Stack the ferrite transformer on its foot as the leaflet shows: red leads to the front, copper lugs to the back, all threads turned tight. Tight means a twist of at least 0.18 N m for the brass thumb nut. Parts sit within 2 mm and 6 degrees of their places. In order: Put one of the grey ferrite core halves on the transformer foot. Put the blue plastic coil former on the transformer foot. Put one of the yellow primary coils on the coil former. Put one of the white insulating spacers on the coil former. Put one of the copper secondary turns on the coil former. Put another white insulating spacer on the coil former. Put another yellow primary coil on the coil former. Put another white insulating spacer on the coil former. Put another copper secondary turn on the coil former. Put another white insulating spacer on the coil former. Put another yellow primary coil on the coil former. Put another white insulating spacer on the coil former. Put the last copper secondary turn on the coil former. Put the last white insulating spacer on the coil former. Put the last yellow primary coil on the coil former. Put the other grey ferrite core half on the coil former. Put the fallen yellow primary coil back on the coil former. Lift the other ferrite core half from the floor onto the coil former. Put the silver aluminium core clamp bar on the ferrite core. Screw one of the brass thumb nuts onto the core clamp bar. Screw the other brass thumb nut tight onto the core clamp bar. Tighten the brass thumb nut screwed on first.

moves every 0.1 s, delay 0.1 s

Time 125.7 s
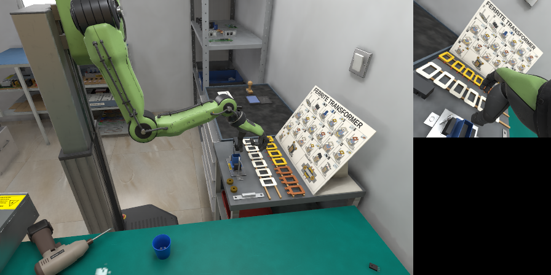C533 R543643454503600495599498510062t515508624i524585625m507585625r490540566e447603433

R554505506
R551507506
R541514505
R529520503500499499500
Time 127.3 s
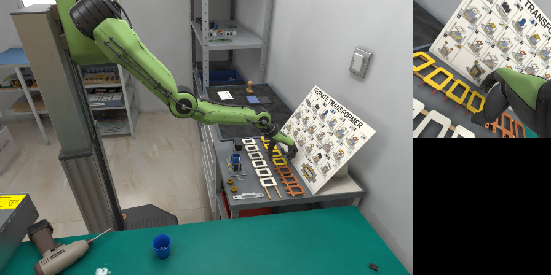C533 R568659457503600494599498512062t515508624i524585625m507585625r490540566e475588442

R500512500500500500500
R500509500
R499505500
hold
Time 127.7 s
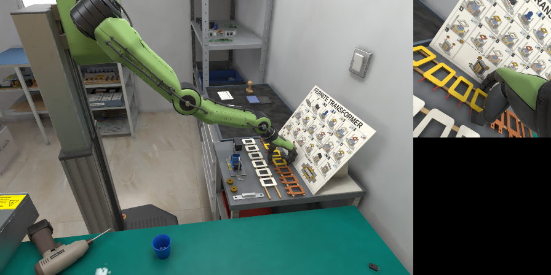C533 R569662457503600495599498513062t514508624i524585625m507585625r490540566e477586443

hold
Rt501500500
R499502500t501504500i500496500m499496500
R499500500t501505500i500495500m499495500
R500498500i500495500m500495500
R500497500t500505500i500495500m500495500
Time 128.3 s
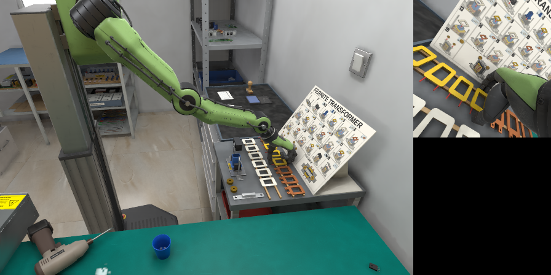C533 R568662457502600495599498513054t515512624i524581625m506581625r490540566e477586443

Rt500504500i500495500m500495500
Rt500499500i500495500m500495500
Rt500502500i500499500m500499500
Rt500508499i500499499m500499499r500500499
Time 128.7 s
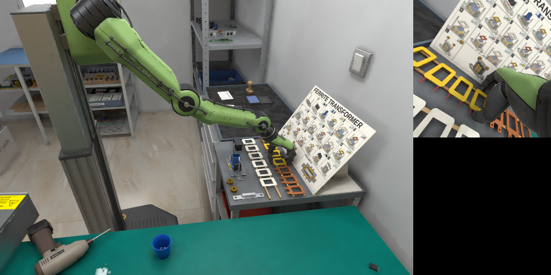C533 R568661457502600495599498513050t515512624i524576626m506576625r490540566e476587443

Rt501514499i500498500m500498499r500500497
Ri499496500m500496499
Rt501512499i499493500m500493499r500500497
Ri499492499r500500497
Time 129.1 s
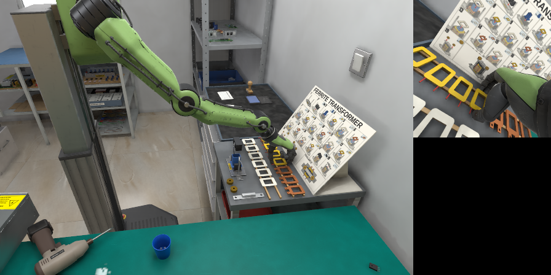C533 R568661457503600495599498513048t515515624i524578626m506578625r490540563e476587443

hold
Rr500500497
hold
Ri500494499r500499501
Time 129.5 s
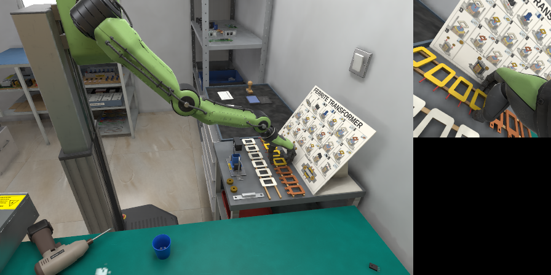C533 R568661457503600495599498513048t515515625i523577626m506577625r490541559e476587443

Rr500499501
Rr500499501
Rr500499501
hold
Rr500499501
hold
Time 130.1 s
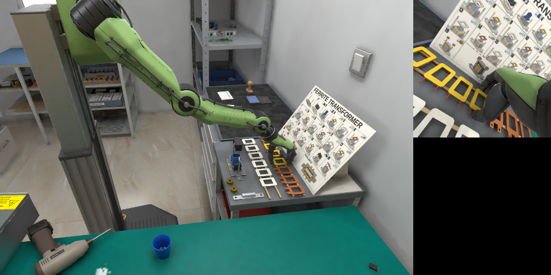C533 R568661457503600495599498513048t515515625i524577625m507577625r490538561e476587443

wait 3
R500494500
R499488500
R493486499
R486486498500501500500
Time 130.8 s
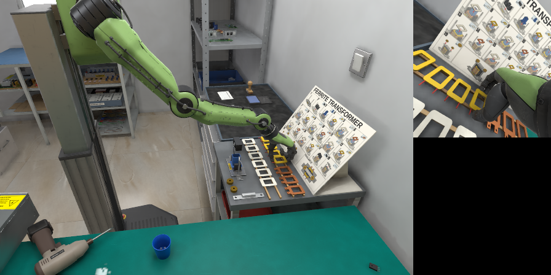C533 R567657457503600494599498512048t515515625i524577625m507577625r490538561e473589442

R476485497
R466485496
R457485495
R451484494
